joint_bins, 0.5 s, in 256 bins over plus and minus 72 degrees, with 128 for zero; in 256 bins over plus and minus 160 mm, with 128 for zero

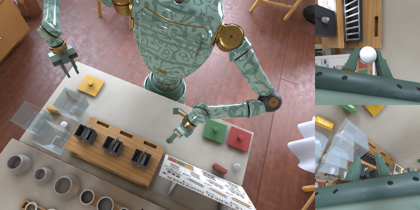R joints 79 93 -75 123 122 -76 -8, 391 -365 262, 23 35 -91, -83 56 0, 32. L joints 60 60 -86 124 44 -53 164, 455 176 126, 53 -37 -76, -74 22 -63, 36. Torso joints 330. Base. Camera 790 166 1153, -42 -10 -90, -38 92 7

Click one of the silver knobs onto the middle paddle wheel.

128 128 128 128 128 128 128 74 132 84 121 118 124 70 108 0 128 128 128 128
